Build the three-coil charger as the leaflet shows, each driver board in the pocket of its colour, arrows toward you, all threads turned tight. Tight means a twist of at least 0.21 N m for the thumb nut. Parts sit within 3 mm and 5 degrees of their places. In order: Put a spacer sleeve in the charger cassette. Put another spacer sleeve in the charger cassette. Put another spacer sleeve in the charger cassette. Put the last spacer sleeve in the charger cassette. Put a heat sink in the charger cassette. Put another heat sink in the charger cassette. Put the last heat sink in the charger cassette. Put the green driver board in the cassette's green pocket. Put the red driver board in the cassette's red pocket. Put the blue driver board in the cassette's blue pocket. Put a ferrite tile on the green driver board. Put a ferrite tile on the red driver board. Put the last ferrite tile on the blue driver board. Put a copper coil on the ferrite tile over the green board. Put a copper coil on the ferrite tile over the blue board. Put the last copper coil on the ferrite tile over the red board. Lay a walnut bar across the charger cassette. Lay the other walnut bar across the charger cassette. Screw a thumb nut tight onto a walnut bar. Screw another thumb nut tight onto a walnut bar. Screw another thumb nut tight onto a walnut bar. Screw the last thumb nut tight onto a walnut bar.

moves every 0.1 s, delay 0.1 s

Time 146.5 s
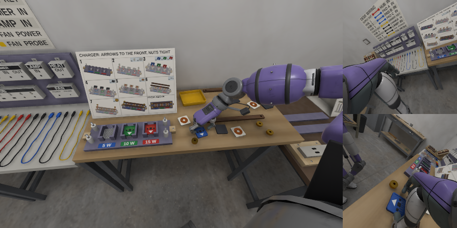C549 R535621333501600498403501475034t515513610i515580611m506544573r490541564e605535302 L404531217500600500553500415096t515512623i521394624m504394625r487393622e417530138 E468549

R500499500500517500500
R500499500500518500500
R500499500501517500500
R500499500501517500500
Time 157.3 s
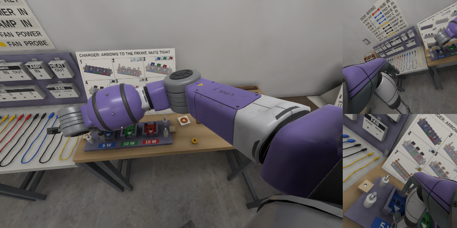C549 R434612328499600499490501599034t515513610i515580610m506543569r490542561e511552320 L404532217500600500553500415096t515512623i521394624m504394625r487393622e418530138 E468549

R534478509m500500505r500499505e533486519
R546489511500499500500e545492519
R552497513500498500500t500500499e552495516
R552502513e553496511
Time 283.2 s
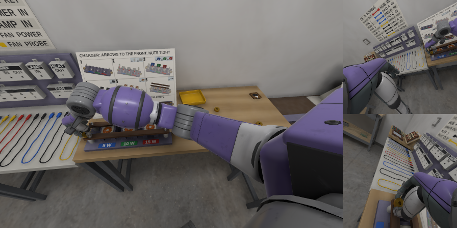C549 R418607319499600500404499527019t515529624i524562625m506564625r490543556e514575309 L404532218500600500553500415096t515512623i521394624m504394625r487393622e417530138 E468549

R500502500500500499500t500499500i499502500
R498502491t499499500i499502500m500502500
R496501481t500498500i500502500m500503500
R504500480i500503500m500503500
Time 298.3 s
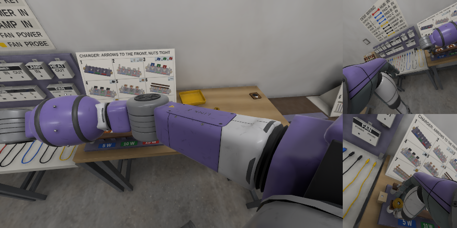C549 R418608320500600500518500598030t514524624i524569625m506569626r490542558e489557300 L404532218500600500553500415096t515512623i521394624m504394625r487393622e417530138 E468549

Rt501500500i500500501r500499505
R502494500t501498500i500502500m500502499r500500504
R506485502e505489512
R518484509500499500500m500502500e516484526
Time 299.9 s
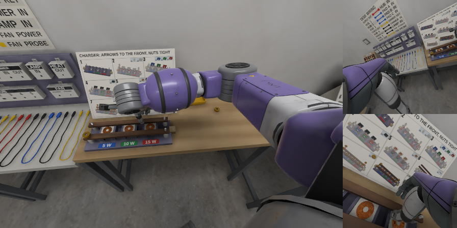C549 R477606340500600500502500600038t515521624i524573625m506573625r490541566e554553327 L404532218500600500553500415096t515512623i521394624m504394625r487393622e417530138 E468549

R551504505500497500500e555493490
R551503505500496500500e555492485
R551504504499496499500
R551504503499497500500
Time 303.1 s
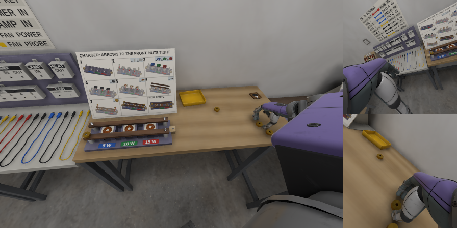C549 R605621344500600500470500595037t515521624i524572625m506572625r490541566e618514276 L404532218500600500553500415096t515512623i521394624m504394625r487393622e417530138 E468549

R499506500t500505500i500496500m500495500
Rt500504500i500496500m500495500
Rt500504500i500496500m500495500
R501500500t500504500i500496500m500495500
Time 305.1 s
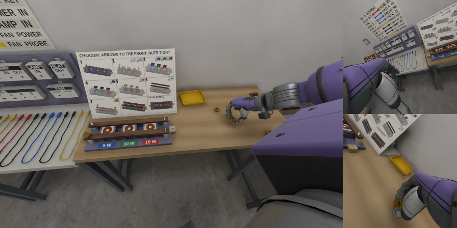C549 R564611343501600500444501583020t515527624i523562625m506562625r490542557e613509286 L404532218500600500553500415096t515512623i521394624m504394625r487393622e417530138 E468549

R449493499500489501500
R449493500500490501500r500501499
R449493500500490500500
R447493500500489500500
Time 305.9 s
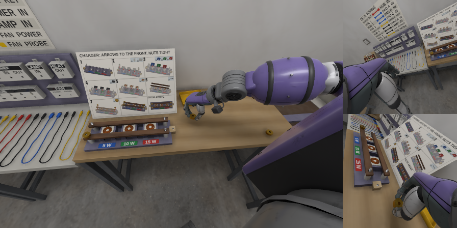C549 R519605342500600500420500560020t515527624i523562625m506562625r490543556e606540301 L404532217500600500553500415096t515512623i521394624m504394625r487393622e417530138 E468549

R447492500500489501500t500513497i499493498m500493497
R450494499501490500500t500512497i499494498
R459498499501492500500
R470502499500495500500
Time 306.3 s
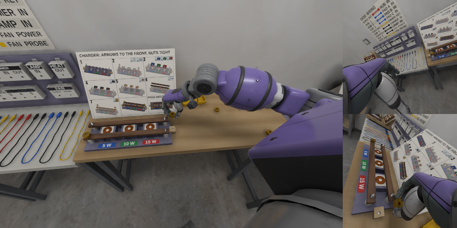C549 R497603342500600500412500548020t515527624i523562625m507562625r490543556e590562308 L404532217500600500553500415096t515512623i521394624m504394625r487393622e417530138 E468549

R484502500500497500500
hold
R500500500
hold
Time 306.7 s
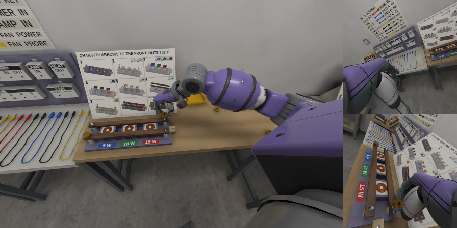C549 R493604342500600500411500545020t515527624i523562625m507562625r490543556e586565309 L404532217500600500553500415096t515512623i521394624m504394625r487393622e417530138 E468549

hold
R500502500500501500500
R500503500
R500504499
R500504499501500500500
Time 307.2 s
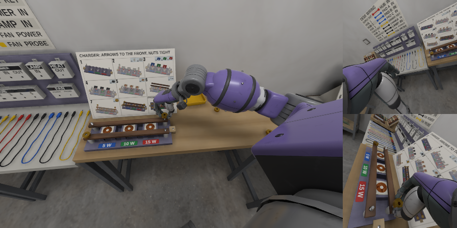C549 R493604342500600500411500546020t515527624i523562625m507562625r490543556e586566309 L404532217500600500553500415096t515512623i521394624m504394625r487393622e417530138 E468549

R500504500
R500504500
R500504500
R500503500
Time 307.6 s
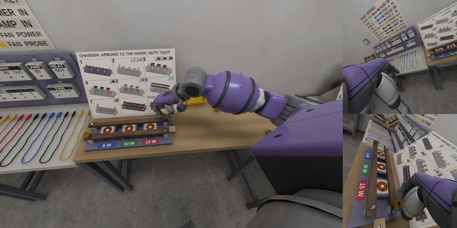C549 R493606342500600501411500546020t515527624i523562625m507562625r490543556e586566309 L404532217500600500553500415096t515512623i521394624m504394625r487393622e417530138 E468549

R500502500
hold
hold
R502502500t500506499i500497500m500496499
Rt500499500i500499500m500499500
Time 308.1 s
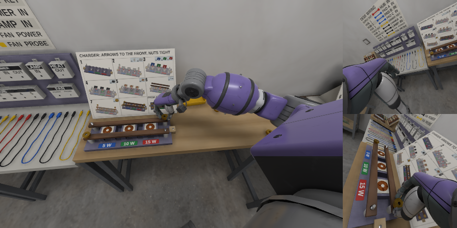C549 R493607342500600501411499546021t515527624i524563625m507562625r490543556e586566308 L404532217500600500553500415096t515512623i521394624m504394625r487393622e417530138 E468549

R502503500499500499500i500501500m500501500
R501504498t500498500i500501500m500501500
R496503490t500498500i499502500m500502500
R493501481499499500500t500497500i499502500m500502500
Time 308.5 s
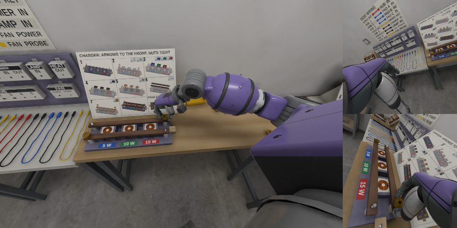C549 R493608340501600500411500546026t515525624i524565626m507566626r490543556e585567308 L404532217500600500553500415096t515512623i521394624m504394625r487393622e417530138 E468549

R500500478t500498500i500503499m500501499
R510500485
R512500505i500502500m500503500r500499502
R510500524
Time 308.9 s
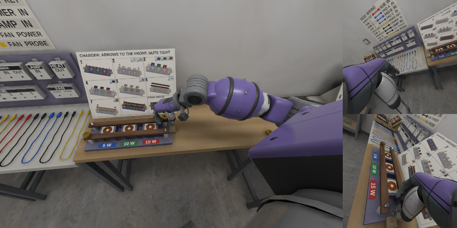C549 R495608335500600499411500545031t515523624i523568625m508571626r490543556e589566307 L404532218500600500553500415096t515512623i521394624m504394625r487393622e417530139 E468549

R516500532m499498499
R519500532m498492498
R499501524m498492497
R475500514i499490498m500498499
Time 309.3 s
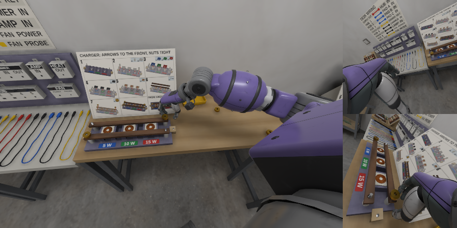C549 R497608346500600499411501545032t514523624i523570626m506568625r490542557e588564308 L404532218500600500553500415096t515512623i521394624m504394625r487393622e417530138 E468549

R475499497t500501500i500497499m500501500r500499503
R488499483i501500500r500499505
R490500479i500502501m500501501r500499505
R487500479t507503500
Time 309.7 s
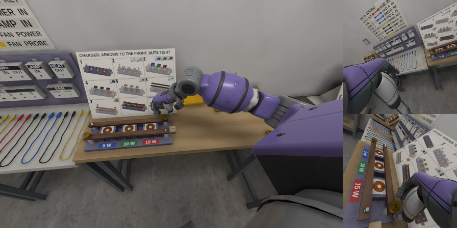C549 R490608342501600500411501545036t508518624i524568625m506569625r490541562e582569309 L404532217500600500553500415096t515512623i521394624m504394625r487393622e417530138 E468549

R501500476t510508500
R520500477t507510499r500500501
R522500498t501503500r500500502
R514500520t498500500
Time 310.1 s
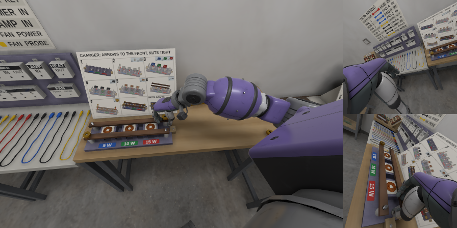C549 R494608335500600500411500545030t517526624i523569626m508573626r490541564e588566307 L404532218500600500553500415096t515512623i521394624m504394625r487393622e417530139 E468549

R516501531t498498500
R518501530m498491498
R499501523i499493499m499492498
R475500514i499490498m500498499
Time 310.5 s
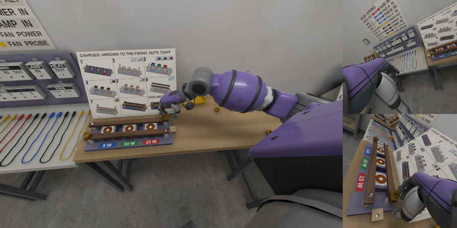C549 R498608346500600499411501545031t515524624i524571626m506568625r490541565e588564308 L404532218500600500553500415096t515512623i521394624m504394625r487393622e417530138 E468549

R474500498i500497499m500501500
R488500484r500499501
R489500479i500501500
R486500478t507503500
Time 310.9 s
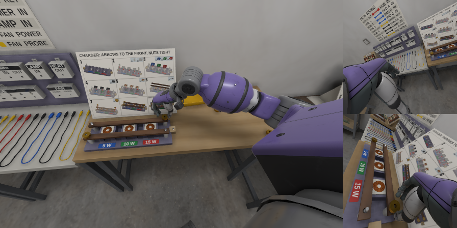C549 R490608343501600500411501545036t508518624i524568625m506569625r490540566e582569309 L404532218500600500553500415096t515512623i521394624m504394625r487393622e417530138 E468549

R500500475t509508500
R521500478t506510499
R524500497t501503500
R514500520t498500500
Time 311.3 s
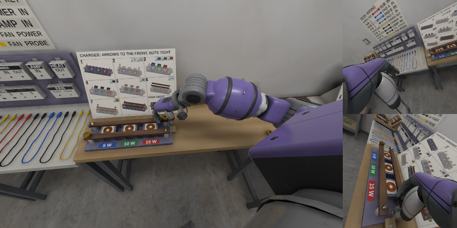C549 R495608335500600500411500545030t517526624i524569625m508573626r490540566e589566307 L404532218500600500553500415096t515512623i521394624m504394625r487393622e417530139 E468549

R516501531
R518501530m498490498
R499501523m499492498
R475501514t500499500i498490499m500499500e471514513
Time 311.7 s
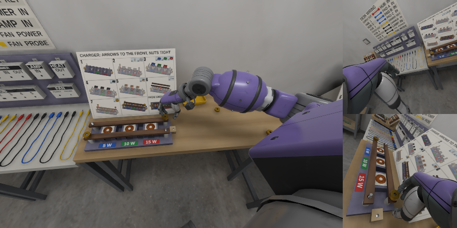C549 R498608346500600499411501545030t515525624i524571625m506568625r490540566e588565308 L404532218500600500553500415096t515512623i521394624m504394625r487393622e417530138 E468549

R474500497i499497500
R488499483i500500501
R489500479i500501500
R486500479t507503500
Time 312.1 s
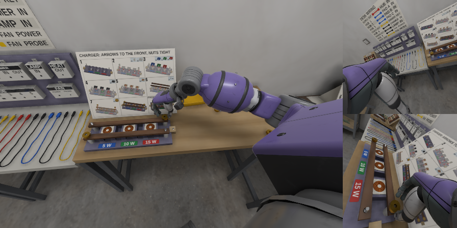C549 R490608342501600500411501545036t508517624i523569626m506569625r490540566e582568310 L404532217500600500553500415096t515512623i521394624m504394625r487393622e417530138 E468549

R501500476t509508500
R520500477t507510499
R522500498t501503500
R515500520t499500500
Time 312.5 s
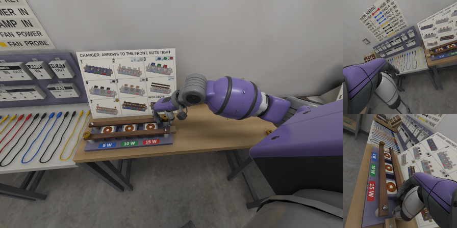C549 R494608335500600500411500545030t517526624i523569625m508572626r490540566e589566307 L404532218500600500553500415096t515512623i521394624m504394625r487393622e417530139 E468549

R516501531t498499500
R518501530m498491498
R499501523t499499500m498492498
R475500513i499491499m499499500
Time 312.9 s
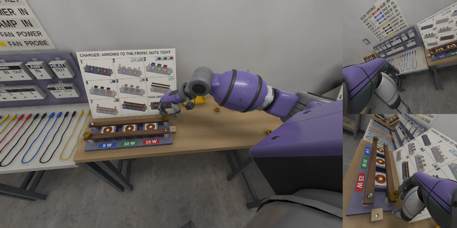C549 R498608346500600499411501545030t515525624i524571625m506568625r490540566e588564308 L404532217500600500553500415096t515512623i521394624m504394625r487393622e417530138 E468549

R474500497i500498500m500501500
R487500484
R489500479i500501500
R487500478t507503500
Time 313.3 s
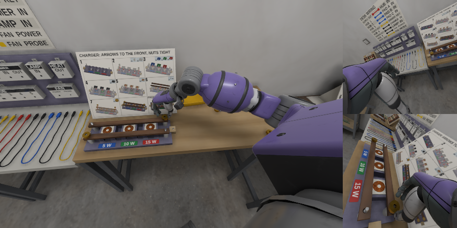C549 R490608343501600500411501545037t508518624i524569625m506569625r490540566e582568310 L404532217500600500553500415096t515512623i521394624m504394625r487393622e417530138 E468549

R501500476t510508500
R520501478t507510499
R522500498t501503500
R515500519t498500500
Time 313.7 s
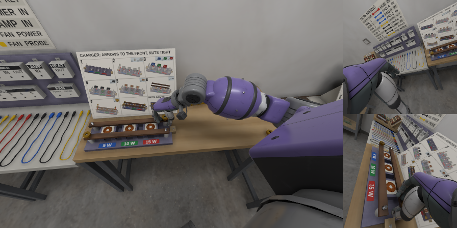C549 R494608336500600500411500545031t518526624i524569625m507574626r490540566e589566307 L404532218500600500553500415096t515512623i521394624m504394625r487393622e417530139 E468549

R516501530m499495499
R521501529m498490498
R518501518t499499500i498494499m499492498
Ri498489499m500498500
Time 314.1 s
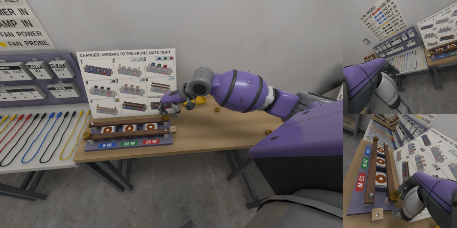C549 R501608345500600499411501545030t515525624i524573626m506568625r490540566e591562307 L404532217500600500553500415096t515512623i521394624m504394625r487393622e417530138 E468549

R501500501i499493499m500501500
Ri500498500
hold
Ri501502500
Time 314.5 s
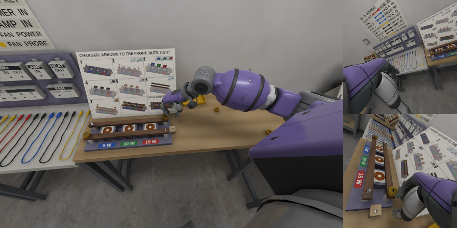C549 R501608346501600500411501545029t515524624i523567625m506569625r490540566e592562307 L404532217500600500553500415096t515512623i521394624m504394625r487393622e417530138 E468549

R490499503
R471499508501501500500
R468499504
R483500489
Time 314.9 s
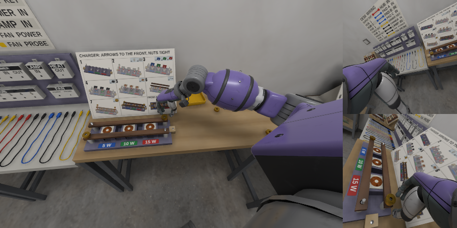C549 R492608347501600500411500546030t515524624i524569625m506569625r490540566e583567310 L404532217500600500553500415096t515512623i521394624m504394625r487393622e417530138 E468549

R491500480
R486500479t505502500
R492500477t510505500
R512500473t513511500
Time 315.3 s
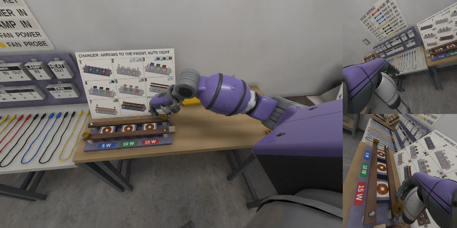C549 R488607339501600500411500546035t513519625i524569625m506569625r490540566e581570309 L404532217500600500553500415096t515512623i521394624m504394625r487393622e417530138 E468549

R524500486t506508500
R518500509t500501500
R515501526t497499500m500498500
R520501531m499493499e510484502
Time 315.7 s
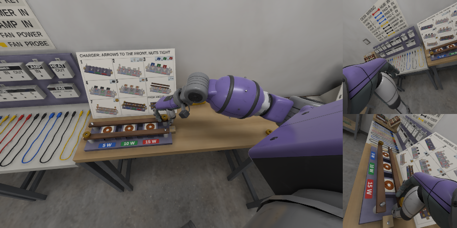C549 R496607340500600500411500546034t516525624i525571625m507576626r490540566e589565307 L404532217500600500553500415096t515512623i521394624m504394625r487393622e417530139 E468549

R510501525i499498500m499491498
R484501519i497491499m500497499
R472500506m500501500
R483499489500500500500i500499500
